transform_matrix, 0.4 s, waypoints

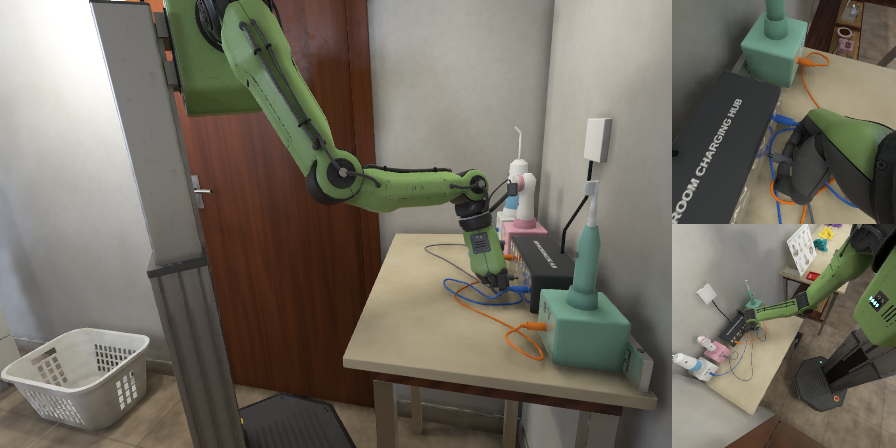R 519 -362 27, 59 11 -80, -58 -63 -51, 2, tips 17 34 107, 18 56 109, 6 45 64, -10 43 56. Base. Camera -56 -829 373, 37 89 -27, 91 -40 -9
matrix: 0.564 -0.583 0.586 0.519 -0.768 -0.631 0.111 -0.362 0.305 -0.512 -0.803 0.027; gripper: 0.002; thumb: 0.017 0.034 0.107; index: 0.018 0.056 0.109; middle: 0.006 0.045 0.064; ring: -0.010 0.043 0.056
base: 0.000 0.000 0.000

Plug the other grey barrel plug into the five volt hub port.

matrix: 0.572 -0.575 0.585 0.526 -0.759 -0.641 0.112 -0.368 0.310 -0.508 -0.803 0.028; gripper: 0.000; thumb: 0.018 0.040 0.104; index: 0.020 0.048 0.105; middle: 0.006 0.045 0.063
